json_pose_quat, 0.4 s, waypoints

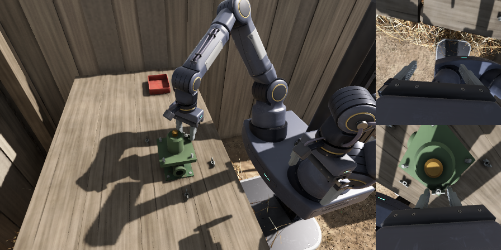R 445 -113 86, 0 0 -100, 65 -76 0, 44. L 220 220 173, 0 0 -100, 0 -100 0, 110. Base. Camera 607 440 641, -22 -72 -66, -96 29 0
{"right": {"position": [0.445, -0.113, 0.086], "rotation": [0.000, 0.937, 0.349, 0.000], "gripper": 0.044}, "left": {"position": [0.220, 0.220, 0.173], "rotation": [0.000, -1.000, 0.000, 0.001], "gripper": 0.110}, "base": [0.000, 0.000, 0.000]}

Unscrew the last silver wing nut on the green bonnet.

{"right": {"position": [0.434, -0.120, 0.086], "rotation": [0.000, 0.938, 0.346, -0.001]}, "left": {"position": [0.220, 0.220, 0.172], "rotation": [0.001, -1.000, 0.000, 0.001]}}
